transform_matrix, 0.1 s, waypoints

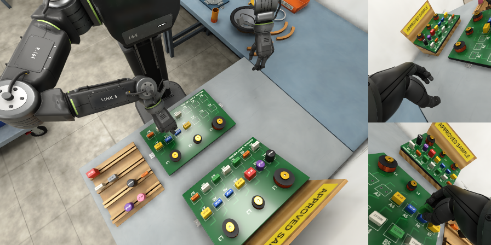R 440 -90 89, 0 0 -100, 99 15 0, 7, tips 12 28 104, 20 48 105, 6 48 105, -8 35 47, -18 35 43. L 382 327 153, 0 0 -100, -97 25 0, 39, tips 12 -14 105, 20 -65 106, 5 -65 105, -8 -33 56, -18 -32 50. Base. Camera 658 -136 702, -32 15 -94, 48 88 -2
right matrix: -0.147 0.989 0.001 0.440 0.989 0.147 -0.001 -0.090 -0.001 0.001 -1.000 0.089; gripper: 0.007; thumb: 0.012 0.028 0.104; index: 0.020 0.048 0.105; middle: 0.006 0.048 0.105; ring: -0.008 0.035 0.047; little: -0.018 0.035 0.043
left matrix: -0.252 -0.968 -0.004 0.382 -0.968 0.252 -0.004 0.327 0.004 0.002 -1.000 0.153; gripper: 0.039; thumb: 0.012 -0.014 0.105; index: 0.020 -0.065 0.106; middle: 0.005 -0.065 0.105; ring: -0.008 -0.033 0.056; little: -0.018 -0.032 0.050
base: 0.000 0.000 0.000

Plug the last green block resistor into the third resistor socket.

right matrix: -0.161 0.987 0.000 0.380 0.987 0.161 -0.006 0.006 -0.005 -0.001 -1.000 0.080; gripper: 0.000; thumb: 0.014 0.046 0.098; index: 0.019 0.041 0.102; middle: 0.004 0.041 0.102
left matrix: -0.252 -0.968 -0.003 0.382 -0.968 0.252 -0.005 0.327 0.005 0.002 -1.000 0.153; thumb: 0.013 -0.013 0.105; middle: 0.005 -0.066 0.105
